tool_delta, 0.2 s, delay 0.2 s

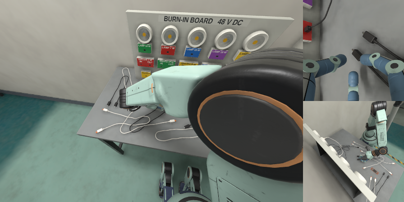R 67 477 353, 62 65 44, -54 76 -37, 27, tips 0 -22 146, 18 11 147, -19 11 146. Base. Head 10 54. Camera 1323, 0 80 59, 100 0 0

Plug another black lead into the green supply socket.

R502496532501501501501t500501500i500500500m500500500 B500500500
